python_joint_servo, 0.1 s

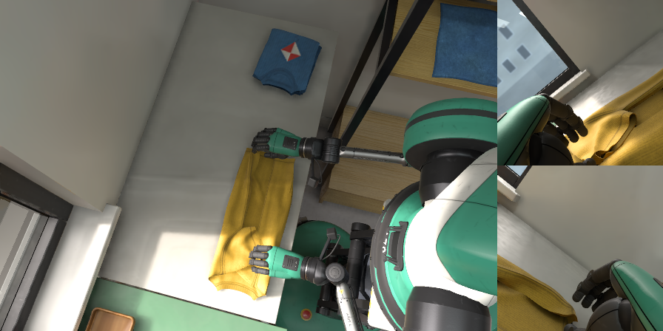R joints -32 12 4 107 -6 -4 18, 386 -279 36, 56 -2 -83, 83 -1 56, 29, tips 15 25 124, 21 68 125, 4 69 125, -13 69 122, -27 71 109. L joints -6 28 -64 108 -65 -64 90, 314 25 47, 52 0 -85, -85 1 -52, 28, tips 15 -25 124, 21 -69 126, 4 -69 125, -12 -69 122, -28 -71 109. Torso joints 447. Base. Camera 319 168 1199, 8 -32 -94, -97 -24 0
right.servo_j([-0.564, 0.211, 0.061, 1.860, -0.097, -0.068, 0.314])
right.gripper.move(0.029)
right.move_thumb(0.015, 0.025, 0.124)
right.move_index(0.021, 0.068, 0.125)
right.move_middle(0.004, 0.069, 0.125)
right.move_ring(-0.013, 0.069, 0.122)
right.move_little(-0.027, 0.071, 0.109)
left.servo_j([-0.111, 0.480, -1.124, 1.890, -1.134, -1.121, 1.571])
left.gripper.move(0.028)
left.move_thumb(0.015, -0.025, 0.124)
left.move_index(0.021, -0.069, 0.126)
left.move_middle(0.004, -0.069, 0.125)
left.move_ring(-0.012, -0.069, 0.122)
left.move_little(-0.028, -0.071, 0.109)
torso.move(0.447)
base.move(0.000, 0.000, 0.000)

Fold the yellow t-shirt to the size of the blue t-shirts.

right.servo_j([-0.587, 0.207, 0.066, 1.878, -0.098, -0.064, 0.313])
right.gripper.move(0.028)
right.move_thumb(0.015, 0.024, 0.124)
right.move_ring(-0.013, 0.069, 0.121)
right.move_little(-0.028, 0.071, 0.109)
left.servo_j([-0.126, 0.487, -1.130, 1.905, -1.147, -1.131, 1.573])
left.move_thumb(0.015, -0.025, 0.125)
left.move_index(0.021, -0.068, 0.126)
